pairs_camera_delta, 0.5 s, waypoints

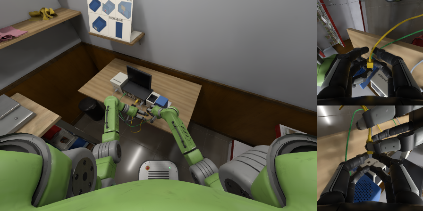R -61 42 810, -52 -4 85, -60 -69 -40, 4, tips 18 -9 147, 18 11 147, -18 4 146, -18 -8 146. L -101 88 790, 74 42 53, -59 1 81, 5, tips 19 10 146, 18 -11 146, -18 -15 147, -18 16 147. Base. Camera 807, 0 -53 -85

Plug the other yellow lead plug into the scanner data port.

R: position x=+1 y=+0 z=-1 rotation rx=-0.1 ry=-0.1 rz=+0.0 grip=+15 thumb thumb_x=+0 thumb_y=-11 thumb_z=-1 index index_x=+0 index_y=+11 index_z=-1 middle middle_x=+0 middle_y=+13 middle_z=+0 ring ring_x=+0 ring_y=-9 ring_z=+0 | L: position x=+0 y=+0 z=+1 grip=-5 thumb thumb_x=+0 thumb_y=-9 thumb_z=+0 index index_x=+0 index_y=+9 index_z=+0 middle middle_x=+0 middle_y=+1 middle_z=+0 ring ring_x=+0 ring_y=-2 ring_z=+0 | base forward=+0 left=+0 turn_left=+0.0
